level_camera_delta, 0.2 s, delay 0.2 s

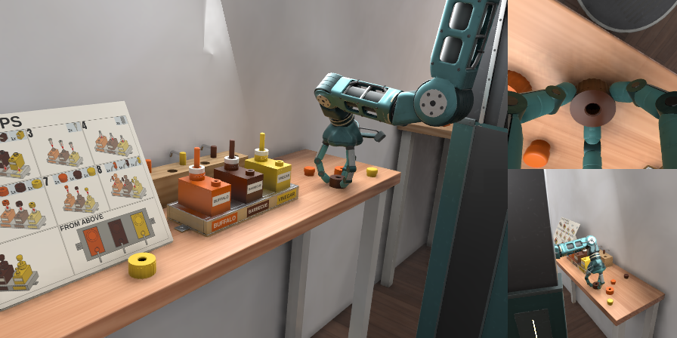R 236 376 1145, 0 100 -1, -66 0 -75, 38, tips 0 -27 152, 24 14 152, -24 14 152. Base. Camera 397, 1 30 95, 100 -4 0

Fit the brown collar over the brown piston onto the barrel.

R481461486501488500485t500509497i489494495m511494495 B500500500
